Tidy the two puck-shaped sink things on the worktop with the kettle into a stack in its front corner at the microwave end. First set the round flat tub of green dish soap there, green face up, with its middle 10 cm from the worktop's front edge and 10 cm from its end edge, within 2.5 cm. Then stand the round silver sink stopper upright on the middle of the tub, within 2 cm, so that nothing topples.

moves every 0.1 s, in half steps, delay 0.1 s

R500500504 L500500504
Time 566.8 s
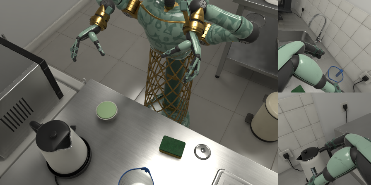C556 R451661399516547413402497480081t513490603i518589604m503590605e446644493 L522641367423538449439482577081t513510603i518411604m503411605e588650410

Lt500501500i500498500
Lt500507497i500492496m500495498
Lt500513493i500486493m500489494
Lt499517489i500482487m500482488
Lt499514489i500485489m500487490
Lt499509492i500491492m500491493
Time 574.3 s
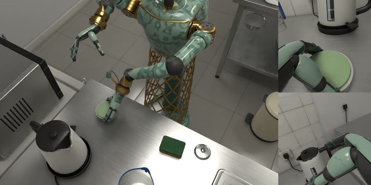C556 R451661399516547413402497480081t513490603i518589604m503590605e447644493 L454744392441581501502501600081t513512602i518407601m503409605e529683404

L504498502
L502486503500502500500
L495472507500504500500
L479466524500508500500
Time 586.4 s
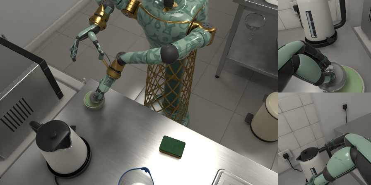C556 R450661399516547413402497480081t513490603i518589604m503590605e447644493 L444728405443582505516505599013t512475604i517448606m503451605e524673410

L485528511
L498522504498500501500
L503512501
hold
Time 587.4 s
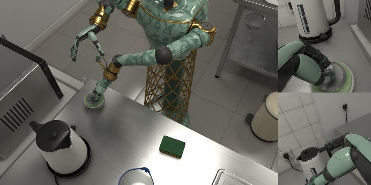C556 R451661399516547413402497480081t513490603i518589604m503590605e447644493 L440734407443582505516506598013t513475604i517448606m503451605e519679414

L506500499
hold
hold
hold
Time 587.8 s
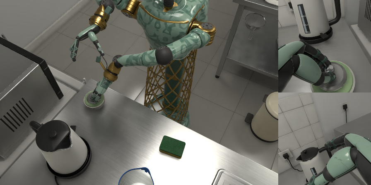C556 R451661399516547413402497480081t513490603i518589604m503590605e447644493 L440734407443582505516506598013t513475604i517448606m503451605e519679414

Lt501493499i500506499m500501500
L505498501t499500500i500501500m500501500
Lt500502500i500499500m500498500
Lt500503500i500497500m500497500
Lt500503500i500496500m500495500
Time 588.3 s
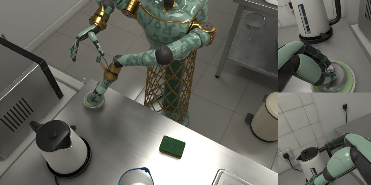C556 R451661399516547413402497480081t513490603i518589604m503590605e447644493 L440734406443582505516506599017t513477605i518447606m503450605e519679414

Lt500505500i500493500m500492500
Lt500503500i500495499m500493500
hold
hold
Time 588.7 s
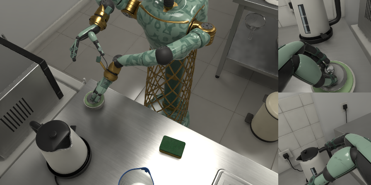C556 R451661399516547413402497480081t513490603i518589604m503590605e447644493 L440734407443582505516506598028t513481605i518440605m503441605e519679414

hold
L505492501t500507500i500493500m500493500
L507478500t500511500i500489500m500488500e506494494
L514460501e512484489
L523444500
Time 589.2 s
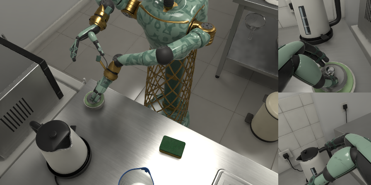C556 R451661399516547413402497480081t513490603i518589604m503590605e447644493 L441732406443582505516506598039t512486605i518435605m503435605e520678413

L536434498
L549428497
L554430497
L549440497
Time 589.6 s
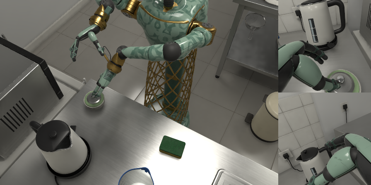C556 R451661399516547413402497480081t513490603i518589604m503590605e447644493 L449716406442582505516506598050t512492605i518429605m503429605e530665408

L543452498
L534464499
L523476500
L512490500
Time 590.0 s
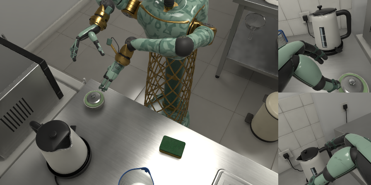C556 R451661399516547413402497480081t513490603i518589604m503590605e447644493 L457706405442582505516506598050t513492605i518429605m503429605e537659406

hold
hold
hold
hold
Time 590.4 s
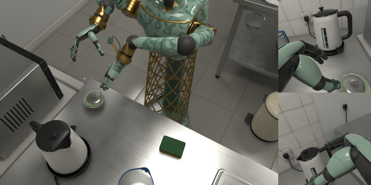C556 R450661399516547413402497480081t513490603i518589604m503590605e447644493 L458706405443582505516506598050t513492605i518429605m503429605e537659406

hold
hold
hold
hold
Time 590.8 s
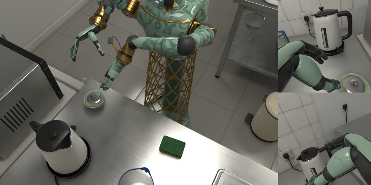C556 R451661399516547413402497480081t513490603i518589604m503590605e447644493 L458706405443582505516506598050t513492605i518429605m503429605e537659406

hold
hold
hold
hold
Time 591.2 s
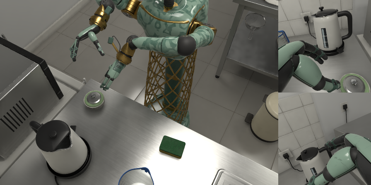C556 R451661399516547413402497480081t513490603i518589604m503590605e447644493 L458706405443582505516506598050t513492605i518429605m503429605e537659406

done
